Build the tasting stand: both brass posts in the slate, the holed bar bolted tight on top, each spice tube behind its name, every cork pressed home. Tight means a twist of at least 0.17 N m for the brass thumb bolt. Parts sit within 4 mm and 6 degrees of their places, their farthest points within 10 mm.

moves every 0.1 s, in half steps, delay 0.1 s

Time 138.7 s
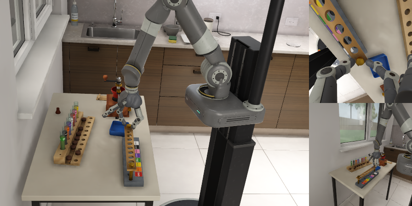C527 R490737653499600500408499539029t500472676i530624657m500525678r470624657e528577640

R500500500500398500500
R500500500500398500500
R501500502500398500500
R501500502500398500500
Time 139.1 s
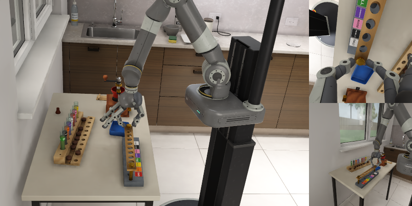C527 R490737653500600500408500461029t500472676i530624657m500525678r470624657e528577648

R500500500500398500500
R500500500500398500500
R500500500500398500500
R500500500500398500500
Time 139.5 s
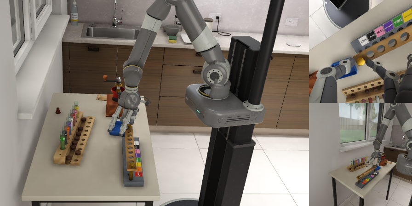C527 R490737653500600500464500407029t500472676i530624657m500525678r470624657e529577656

R500500500500398500500
R500500500500398500500
R500500500500398500500
R500500500500396500500
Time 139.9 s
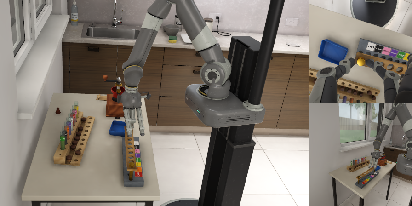C527 R490737653500600500541500409030t500472676i530624657m500525678r470624657e530578664

R500500500500398500500
R500500500500400500500
R500500500500406500500
R500500500500416500500t500505500m500496500
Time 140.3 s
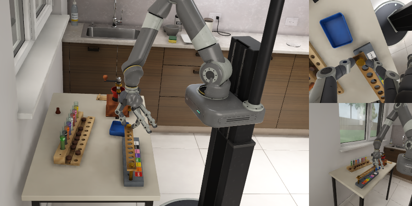C527 R490737653500600500594500465030t500472676i530624657m500525678r470624657e531580672

R500502500500438500500
R500506500500460500500t500505500m500496500
R500504500500480500500t500505500m500496500
Rt500502499m500498499
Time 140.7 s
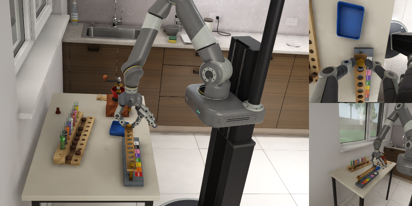C527 R490738653500600500600500507022t500477676i530624657m500522678r470624657e531582677

Rt500505498i500496503m500491497r500496503
Rt500510496i500493506m500485494r500493506
Rt500511496i500492506m500483494r500492506
Rt500511496i500492506m500483494r500492506
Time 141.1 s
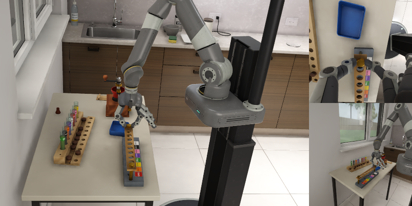C527 R490738653500600500600500508019t500478676i530619661m500520677r470620661e531582677

R500500500500502500500t500511496i500492506r500492506
R500500500500522500500i500492505r500492505
R500500500500546500500i500492505r500492505
R500500500500572500500i500492505r500492505
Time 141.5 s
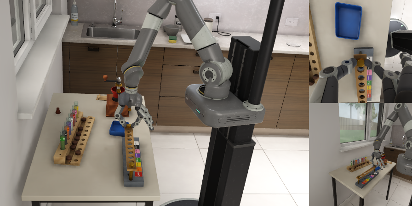C527 R490738654500600500600500495019t500478676i530609668m500520677r470609668e531582677

R500500500500592500500i500492504r500492505
R500500500500600500500i500492504r500492505
R499498498500600500500i500493504r500492504
R497498500500600500500
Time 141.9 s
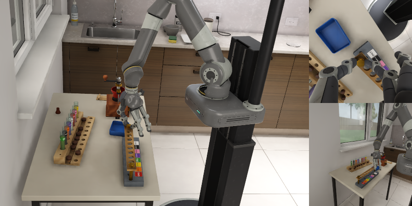C527 R490738653500600499574500432019t500478675i530600673m500520677r470600674e530580670

R497500500500602500500i500496502
R497500500500602500500
R497498500500600500500
R497498500500600500500
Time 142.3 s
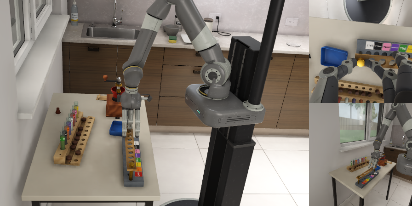C527 R491738653500600499495499400019t500479675i530595676m500520678r470596676e529578661

R497500500500602500500
R497498503500602500500
R497498503500600500500
R497500503500600500500e495498457
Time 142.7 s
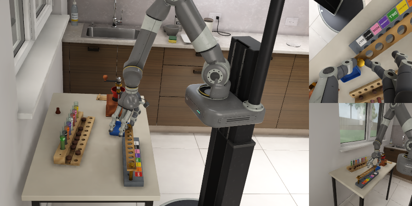C527 R491738653500600499432499426019t500479675i530595676m500520678r470596676e528577656

R497498503500602500500
R497498503502602499500
R498498504502600499500
R498498504501600502500
